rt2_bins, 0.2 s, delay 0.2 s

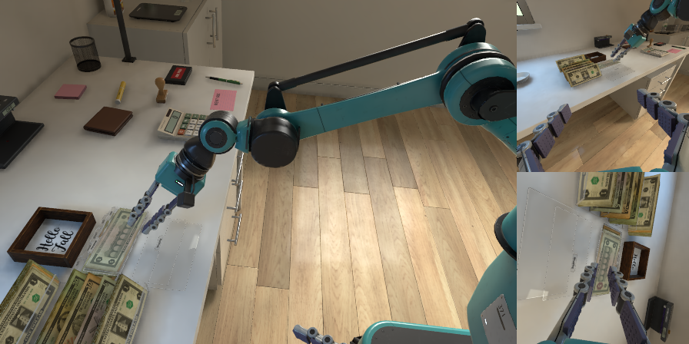R 878 -98 813, 59 28 -76, 79 -4 61, 22. L 597 171 866, 79 -51 -34, -49 -86 16, 116. Camera 626 342 1401, 4 -73 -69, -99 -10 5

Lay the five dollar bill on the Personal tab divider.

0 129 133 128 148 143 119 207 128 128 128 128 128 128 0
